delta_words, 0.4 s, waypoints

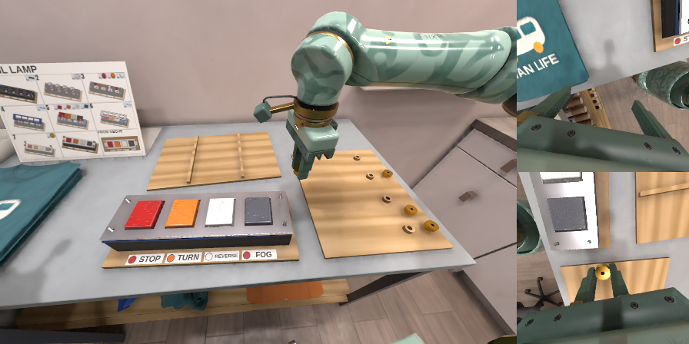R 92 267 271, 0 100 1, -21 0 98, 24. L -497 250 72, -1 100 0, 89 1 -46, 110. Base. Head -14 46. Camera 1190, 0 72 70, 100 0 0

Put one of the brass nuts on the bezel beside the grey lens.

R left 39 down 17 near 28 tipaway 0 close 9 L right 0 tipaway 0 B500500500
